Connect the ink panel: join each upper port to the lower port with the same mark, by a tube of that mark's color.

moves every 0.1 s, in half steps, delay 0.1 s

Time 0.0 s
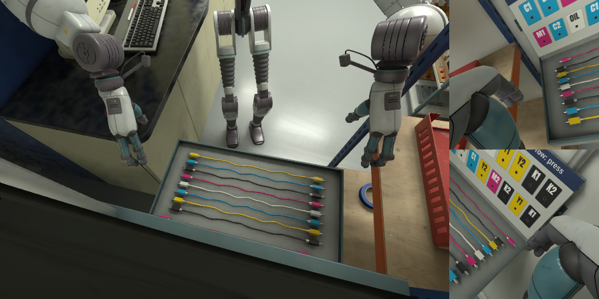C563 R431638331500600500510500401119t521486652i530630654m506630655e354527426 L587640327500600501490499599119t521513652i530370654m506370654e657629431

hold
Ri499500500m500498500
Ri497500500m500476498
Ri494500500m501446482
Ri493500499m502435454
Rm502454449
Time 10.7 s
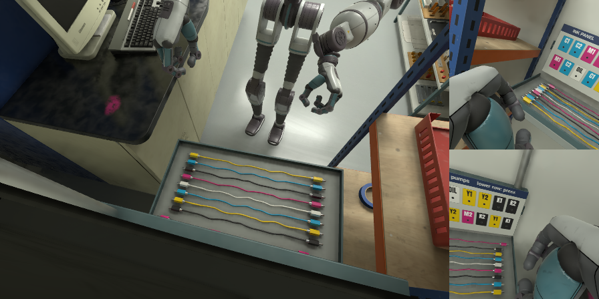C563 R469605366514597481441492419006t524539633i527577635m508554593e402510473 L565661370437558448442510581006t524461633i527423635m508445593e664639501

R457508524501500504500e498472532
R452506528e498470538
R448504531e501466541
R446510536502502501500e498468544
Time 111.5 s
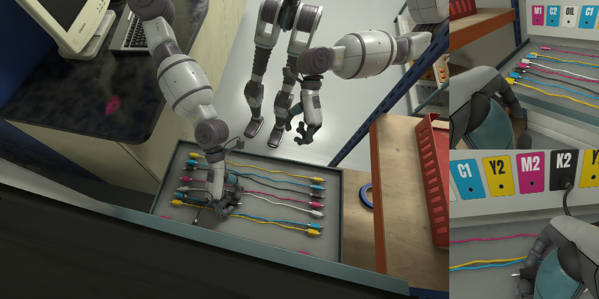C563 R499683292550581470448500415010t524537633i526581635m509554592e438597427 L551674351460589478454501589017t524468633i525416635m509445593e671631419

R499506502499500498500i500500501
R495506504497500497500
R491508505497500497500i500499500m500500501
R488508508497500497500t500501500i500498499
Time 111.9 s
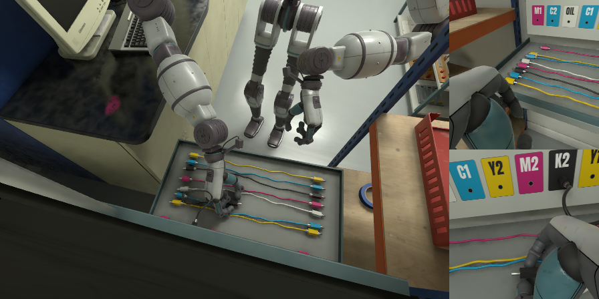C563 R499683293552580469448500415011t525536633i526581636m509554593e438597428 L551674351460589479454500589017t524468633i525416635m509445593e671631419

R487508506499500496500t500506498i501494497m500500497
Rt500510496i502491496m500499496
Rt499509496i501492496m500500496
Rt499504498i500496499m500500496
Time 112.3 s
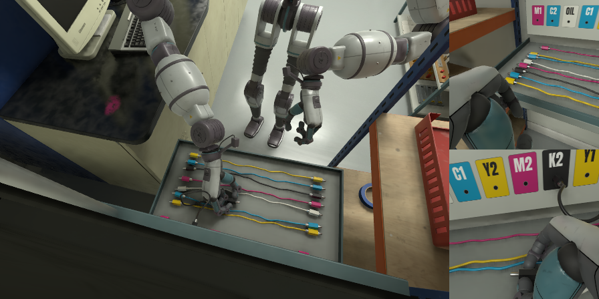C563 R497683293553579468448500414003t526541632i527575633m508554590e436598429 L551674351460589479454501589017t524468633i525416635m509445593e671631419

Rt499501500i500500501m500500496
R502506501503502503500t499500500m500499498
R504504501507502509500t499497501i499504501m500500502e508482483
R506504498507500511500t499493502i499507502m500500506
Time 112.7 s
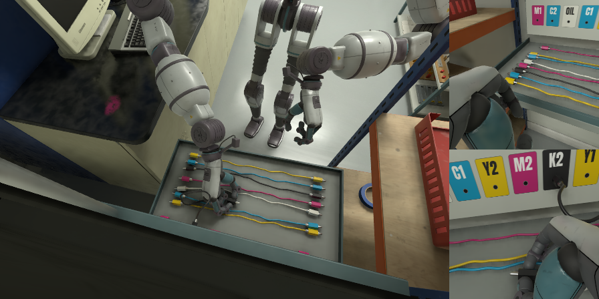C563 R497683293552580469448500415003t525541632i527575633m508554586e436598429 L551674351460589478454501589017t524468633i525416635m509445593e670631419

R504504499t499493502i499507502m500501506
Rt499494501i499505501
Rt499494501i499504501
Rm500500501
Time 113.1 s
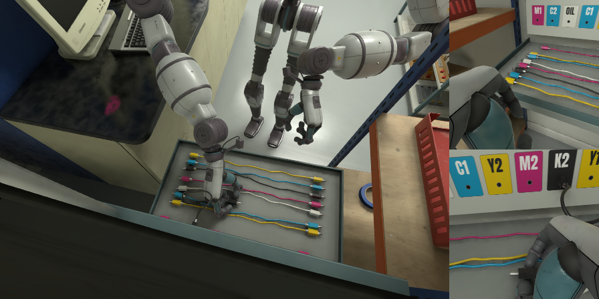C563 R498683294549582471448500415013t525535633i526582635m508554593e437595427 L551674351460589479454500589017t524468633i525416635m509445593e670631419

Rt498496501i499503501
R496506501
R488506503t498498501
R485506504t499500500i500498500m500500499
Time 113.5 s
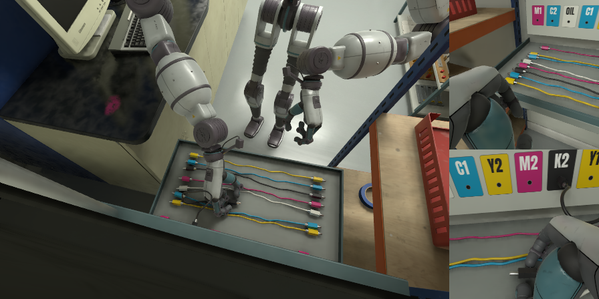C563 R498683294549582471448501414016t525532633i526583635m508554593e437595427 L551674351460589478453501589017t524468633i525416635m509445593e670631419

Rt500505498i501494498m500500496
R494506502t500510497i502491497
Rm500500496
Rt498497502i499506502m500500503
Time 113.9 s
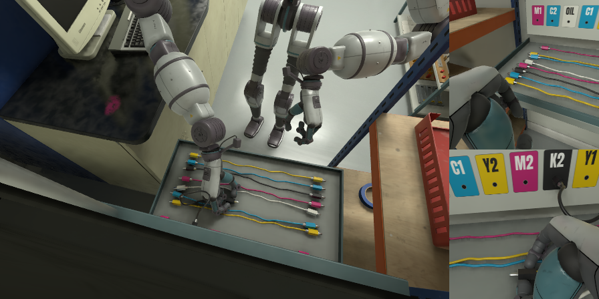C563 R496683294548582471448501415007t526538631i527577633m508554589e436595428 L551674351460589478454501589017t524468633i525416635m509445593e670631419

R500502500501500502500t498493503i498509503m500500505
R500498500504500505500t498492503i498510503m500500506
R500494500504500507500t498494502i498506502
R502490499504500505500m500500501
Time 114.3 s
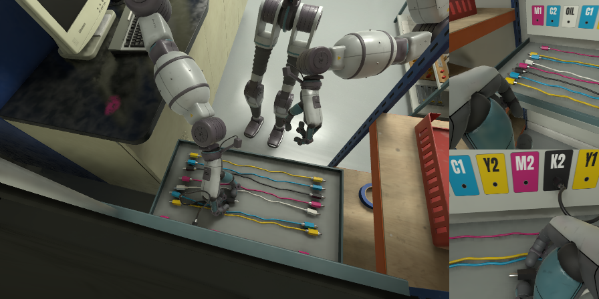C563 R496683294546584472448500415016t525533633i525585635m508554594e436594427 L551674351460589478454501589017t524468633i525416635m509445593e670631419

R498492501503500503500t498498501i500499500m500500498
R490494501501498502500t500501500i500497499
R486498502501496502500t501503499i501497499
R490504503
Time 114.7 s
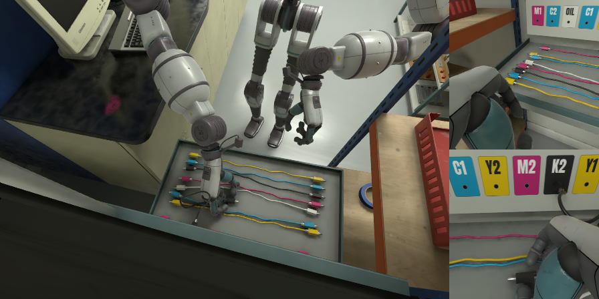C563 R495681295545585473449500414018t523531634i525585636m508554593e436591426 L551674351460589478454501589017t524468633i525416635m509445593e670631419

R496506501
R500512500499500496500i500499500
R500510500e502506499
R500508500
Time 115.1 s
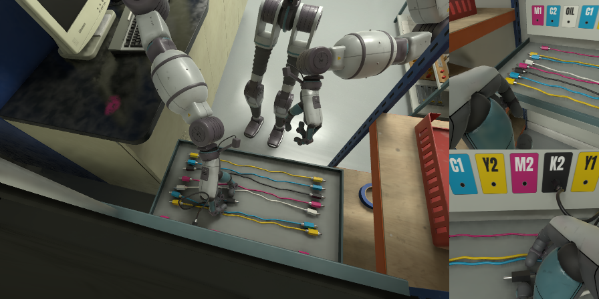C563 R494683295546585473449500414015t524533633i526583635m508554593e435592427 L551674351460589478454501589017t524468633i525416635m509445593e670631419

hold
hold
R502500499500498500500
R502498499500496500500
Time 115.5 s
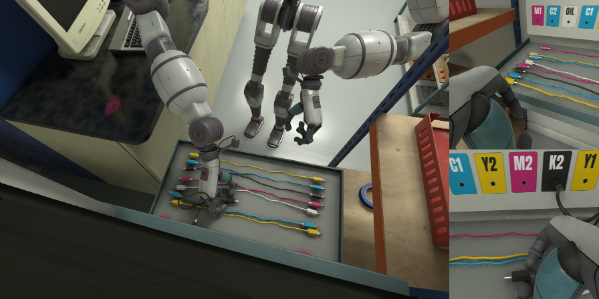C563 R494683295546585473449500414015t524533633i526583635m508554593e435592427 L551674351460589478454501589017t524468633i525416635m509445593e670631419

R504498499500496500500
R506500500499496498500
R506506500
R502510501499498496500
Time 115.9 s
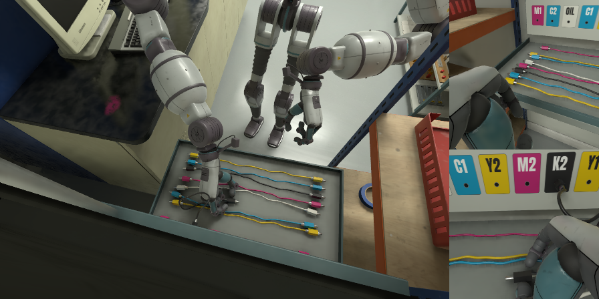C563 R495682295547584474452500412015t524533633i526583635m508554593e435591426 L551674351460589478454501589017t524468633i525416635m509445593e670631419

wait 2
R500506500
hold
Rt499500500i500498500
Rt499504500i500495500
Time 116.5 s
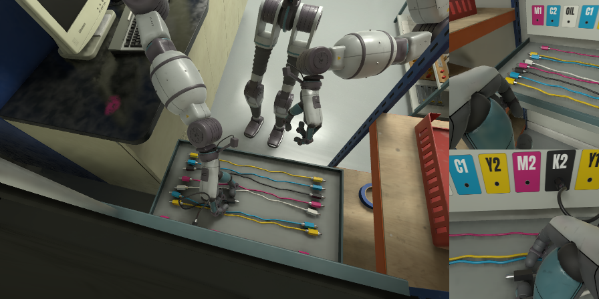C563 R495683295549583474452500412014t525534633i526583635m508554593e435591426 L551674351460589479454501589017t524468633i525416635m509445593e670631419

hold
Ri501495500
Ri501495500
Rt499502500i500495500
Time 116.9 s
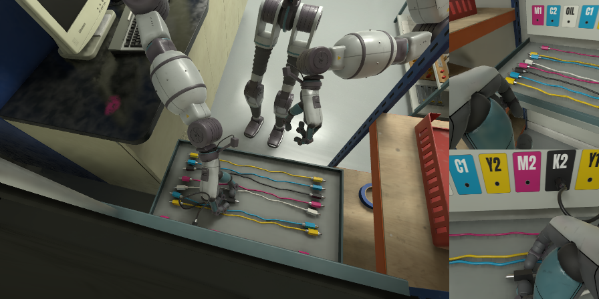C563 R495683295549583474452501412009t525537633i526578635m508554593e435591426 L551674351460589478454501589017t524468633i525416635m509445593e670631419

Rt499503500i500495500
Ri500495500
Rt500504499i501495498
Rt501515493i503486492m500500497
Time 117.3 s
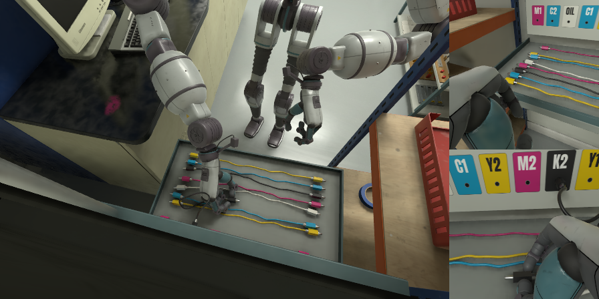C563 R495683295549583474452500412005t525538633i527573636m508554593e435591426 L551674351460589478454501589017t524468633i525416635m509445593e670631419

Rt503524488i505478486m500499496
Rt503526486i505477486m500500496
Rm500500496
Rt503526486m500500496
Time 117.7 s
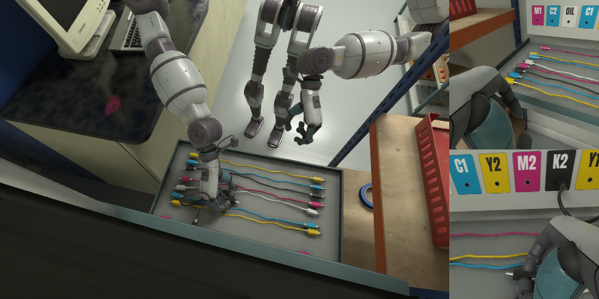C563 R495683295549584474452500412001t525540633i527570634m508554589e435591426 L551674351460589478454501589017t524468633i525416635m509445593e670631419

Rt503527485i505477486m500500496
Rm500500496
hold
Rt502528484i505476485m500500496
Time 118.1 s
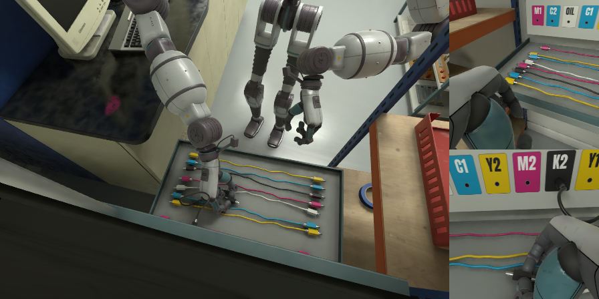C563 R495683295549584474452500412001t526541633i527570634m508554583e435591426 L551674351460589478454501589017t524468633i525416635m509445593e670631419

hold
hold
Rt503528484m500502498
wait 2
R502498501500502500500
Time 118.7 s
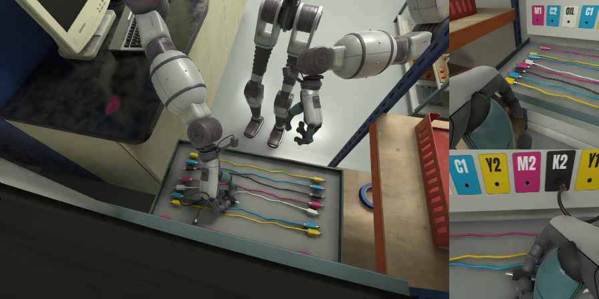C563 R495683295548584474452500412002t525541634i528570634m508556579e435591426 L551674351460589478454501589017t524468633i525416635m509445593e670631419

R507488502500506500500
R523474508499516498500
R535460515498526499500t502525486i504478486m500500499e498524517
R539464520498528499500t502521489i504481489m500500498
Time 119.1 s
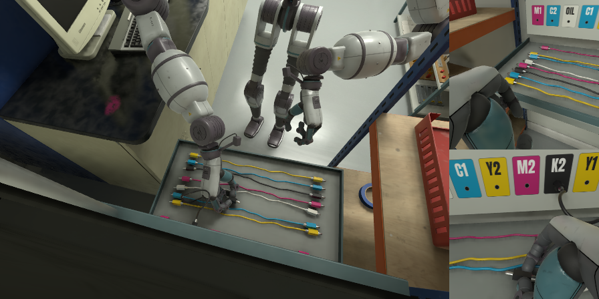C563 R497680295547583472448501415001t526541634i528570635m508556579e434593428 L551674351460589479454500589017t524468633i525416635m509445593e671631419

R531470514498526499500t501521489m500500499
R519486509499516498500t502524487i504479488
Rt503526485i505477485m500500501
hold
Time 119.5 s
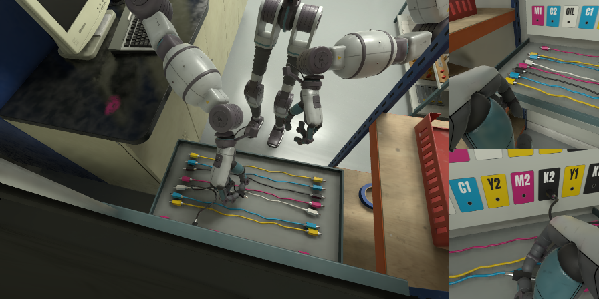C563 R503674298543583463434500425002t525541634i527570635m508556577e435598430 L551674351460589478454501589017t524468633i525416635m509445593e671631419

Rt502521488i504480487m500500499
Rt501517491i503483490m500501498
Rt501513493i503486492
Rm500500501
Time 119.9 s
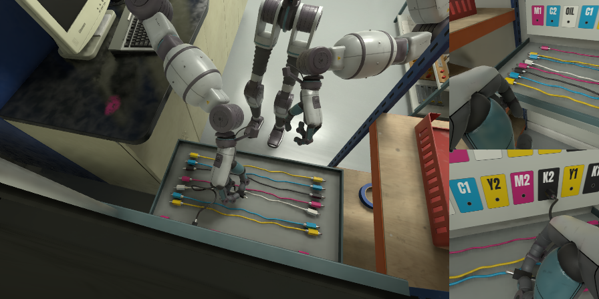C563 R503674298543582463434500425001t525542634i528570636m508556577e435598431 L551674351460589478454501589017t524468633i525416635m509445593e670631419

hold
hold
hold
hold
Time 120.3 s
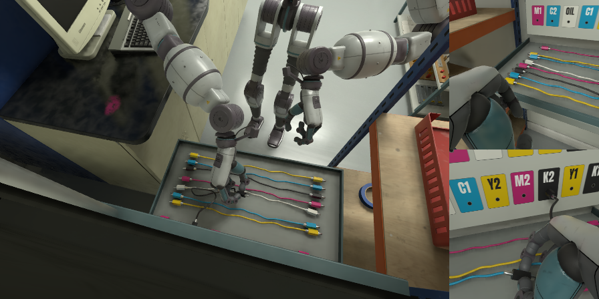C563 R503674298543582463434500425001t525542634i532570636m508556578e435598431 L551674351460589478454501589017t524468633i525416635m509445593e670631419

R507492504500506500500
R513480509500512500500
R525462514500520500500t503515492i498486491m500499501e507504496
R531450516498528501500t503514493i498487492e514502490
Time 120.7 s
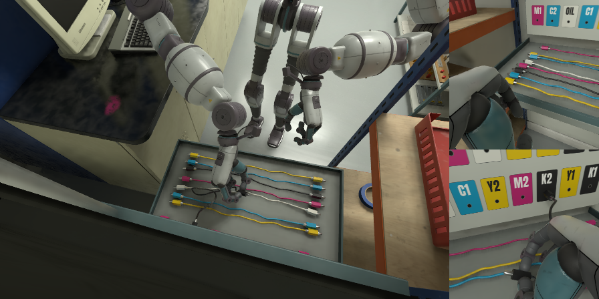C563 R504672299541582461431501428001t525542634i532570636m508556578e436599431 L551674351460589479454500589017t524468633i525416635m509445593e670631419

R536438517498534499500t503515492i499486492e520502484
R531434516499536496500t503518491i501483490e524502481
R517430510500536494500t503520489i502481488e521496480
R501426504502536493500t503523488i503479486e517490479
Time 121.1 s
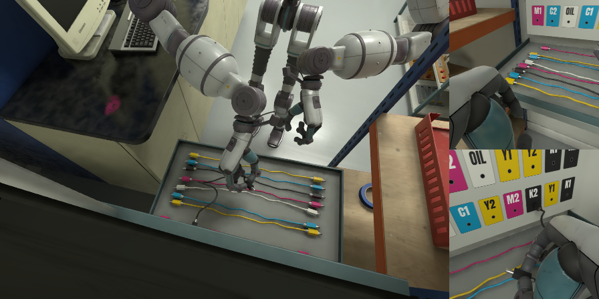C563 R510660302533581452417501445000t525542634i528570636m508555578e439599428 L551674351460589478454501589017t524468633i525416635m509445593e670631419

R490422501504536491500t504525486i503476484e514486477
R485424498504534491500t504527484i504474482e514484477
R482424497503534489500i505474481e514482477
R484430496504532491500e514482477
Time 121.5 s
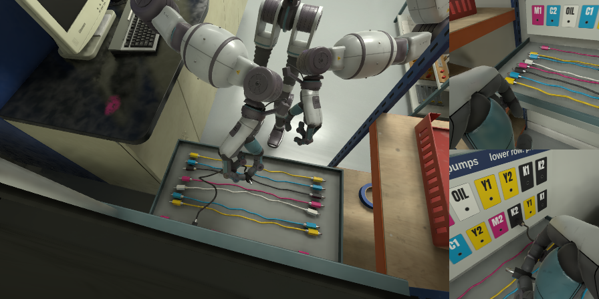C563 R508645303526580446406508467000t525543633i527570637m508555578e441597425 L551674351460589479454500589017t524468633i525416635m509445593e670631419

R489448497504524493500e514486482
R493466498503516495500e511490487
R496482499t504525485i505475482
Rt503521488i504478485m500501498
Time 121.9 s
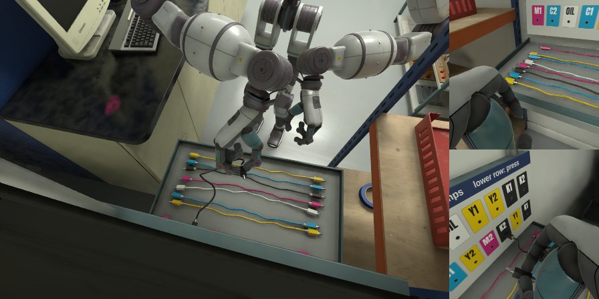C563 R505633302521580444402514484000t525543633i527571637m508555578e444594421 L551674351460589478454501589017t524468633i525416635m509445593e670631419

Rt503517491i504481488m500501497
Rt502513494i502485491
Rt502512494i502486492m501500500
Ri503486492m500500502
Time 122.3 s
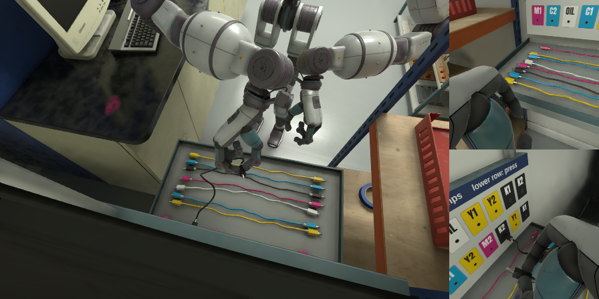C563 R505633302520580443402514485000t526543633i527570637m508556576e444594421 L551674351460589479454501589017t524468633i525416635m509445593e670631419

R499498498
hold
hold
hold
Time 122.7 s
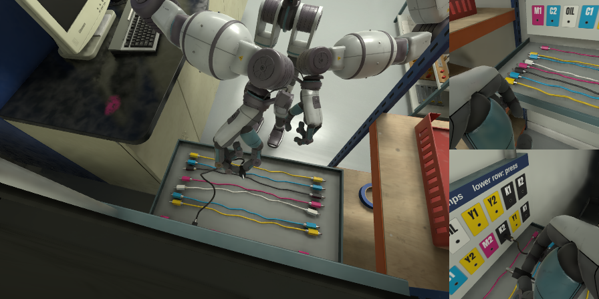C563 R505632302520580443402514485000t526543634i527570637m509556578e444594421 L551674351460589479454501589017t524468633i525416635m509445593e670631419

R485500498499502498500
R467500494501506496500
R438500492504510491500
R417500492505512486500e467494522
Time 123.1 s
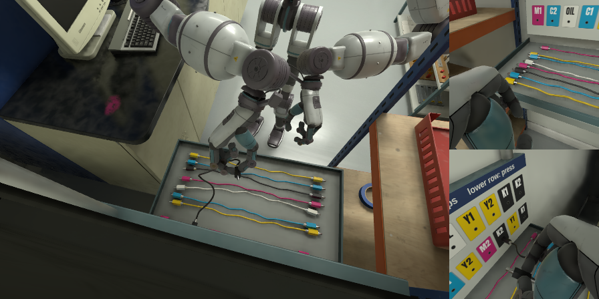C563 R501632301521580443402517488000t526543634i527570637m508556578e443594422 L551674351460589479454500589017t524468633i525416635m509445593e671631419

R397498489504514484500t501514493i503485490m500499501e460490528
R390496487506514484500t501513494i503486491e462490527
R389498487506514484500e466492526
R390500487505516482500e469492523
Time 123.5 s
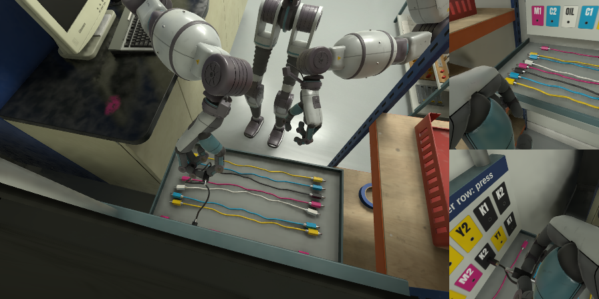C563 R480632299524579444404528498000t526543634i529570637m509556579e436592427 L551674351460589479454501589017t524468633i525416635m509445593e671631419

R392498486504516484500t501515492i501483489e474492518
R396498485504516484500t502514493i501484490e480490512
R409506479504516484500t502517491i501482488e492492502
R424508471501516487500t502519490i502480487e502492493
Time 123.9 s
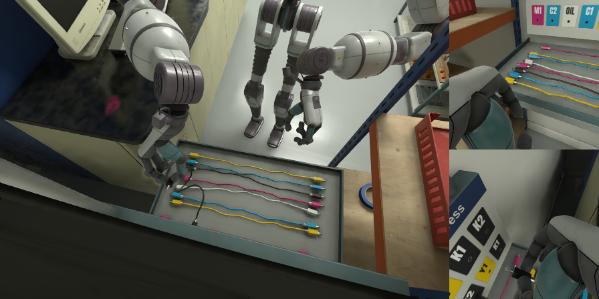C563 R458632295528578444409540510000t526542634i527570637m509555579e430591430 L551674351460589479454500589017t524468633i525416635m509445593e671631419

R443514468499516490500t503522488i505478485
R459516466498514492500t503524486i506476483
R476510471499510496500t503527485i506474481
R485508481499506498500
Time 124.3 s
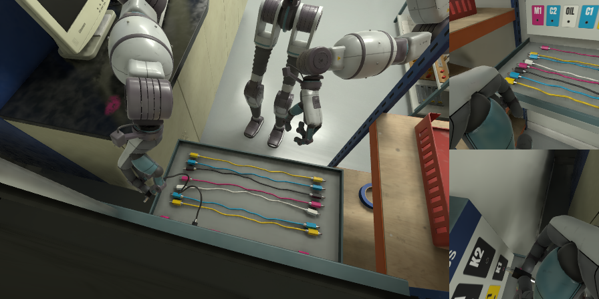C563 R447634288528576441414547519000t526543634i527570637m509555579e432590428 L551674351460589478453501589017t524468633i525416635m509445593e670631419

R493504491
Rt503523487i506476484m500501499
Rt502519489i504480486m500501497
R500500500500502500500t502515492i504483489
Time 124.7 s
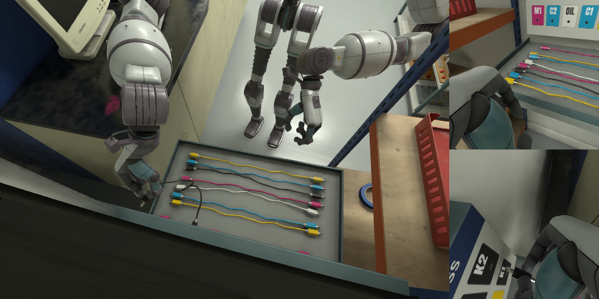C563 R446635286528576441414547520000t526543634i527570637m509556578e434590426 L551674351460589479454501589017t524468633i525416635m509445593e670631419

R500500500t501512494i503486491m500500499
Rm500500501
hold
hold
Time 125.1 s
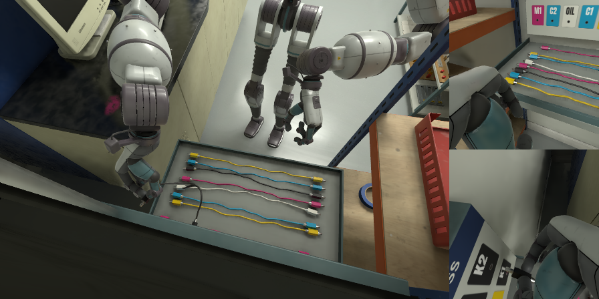C563 R446635286527576440414547521000t526543634i528570637m509556577e435590426 L551674351460589479454500589017t524468633i525416635m509445593e670631419

hold
hold
R496496493500492500500m500499501
R492492486500484500500
R491490482500480500500
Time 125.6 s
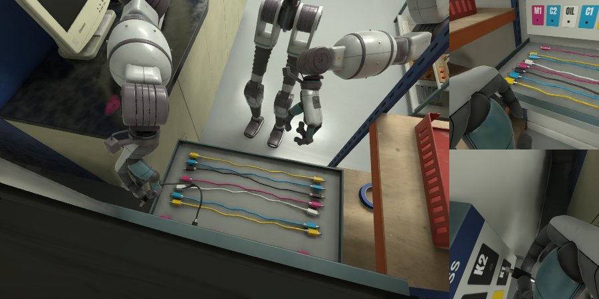C563 R446635286528576441414547519000t526543634i529570637m509556577e434589426 L551674351460589479454500589017t524468633i525416635m509445593e671631419

R493492481500482500500
R495496489500488500500
hold
hold
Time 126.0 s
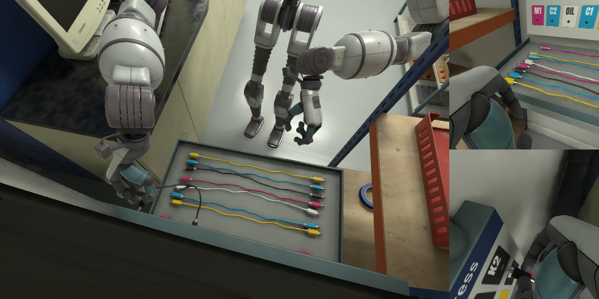C563 R444633283535576445412547509000t526543634i529570637m509556578e435587425 L551674351460589479453501589017t524468633i525416635m509445593e670631419

R500498500
hold
hold
R499502498
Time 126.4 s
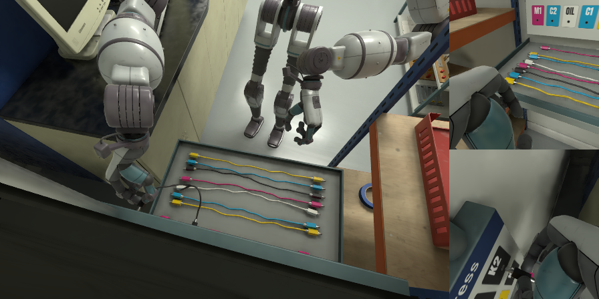C563 R444633283535575445412547508000t526543634i529570637m509556578e434587425 L551674351460589479454501589017t524468633i525416635m509445593e670631419

R499504496
R498504494
R498504494
R498504494
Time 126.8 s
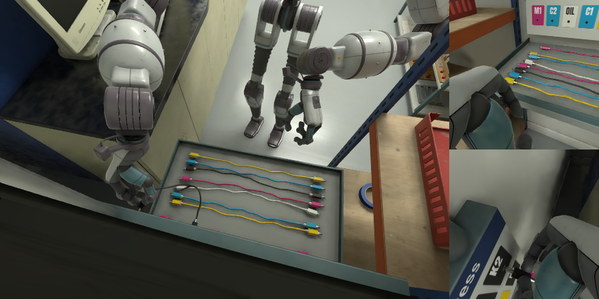C563 R444633282535576445412547508000t526543634i529570637m509556578e435587424 L551674351460589479453501589017t524468633i525416635m509445593e670631419

R501504496
R501502496
R498502494
hold
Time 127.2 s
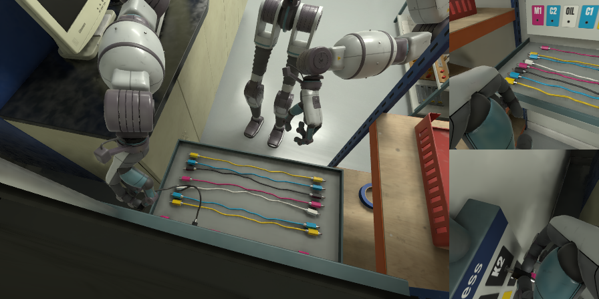C563 R444634281535575445412547508000t526543634i529570637m509556578e436587423 L551674351460589479454501589017t524468633i525416635m509445593e670631419

hold
hold
R499500498
R501500496500502500500t502514494i502484490
R501498496500506500500t502517492i502482488e504490493
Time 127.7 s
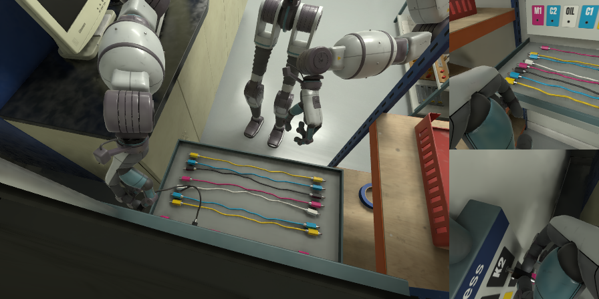C563 R444634280535575445412547508000t526542634i529570637m509556578e436587423 L551674351460589479454501589017t524468633i525416635m509445593e670631419

R501496496500510500500t503519490i504480486e504490493
R499494496500510500500t503522489i505478485
R499496496500512500500t503519490i504480486
R499492496500512500500t503522489i505478485
